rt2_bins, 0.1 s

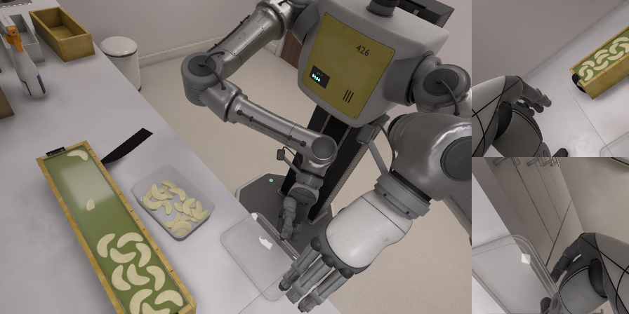R 504 220 4, 86 50 -9, -8 -4 -100, 12, tips 16 31 122, 18 71 123, 7 47 80, -11 44 71. L 595 318 208, 0 0 -100, -100 0 0, 104, tips 9 10 133, 25 -112 135, 7 -113 135, -11 -113 131. Camera 856 344 632, -51 -45 -74, -76 63 14

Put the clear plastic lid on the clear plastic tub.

0 128 128 128 128 128 128 228 128 130 128 128 128 128 128 128 128 128 128 128 128 128 128 128 128 128 0 128 128 128 128 128 128 128 128 128 128 128 128
